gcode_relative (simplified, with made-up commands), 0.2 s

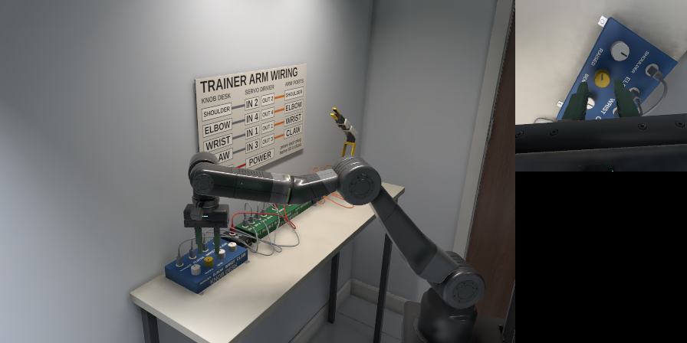R 689 232 906, 0 0 -100, 96 29 0, 34. Base. Camera 247 1079 1463, 32 -89 -34, -94 -33 -1

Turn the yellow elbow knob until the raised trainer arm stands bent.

G91 G1 X0.0 Y0.4 Z-8.0
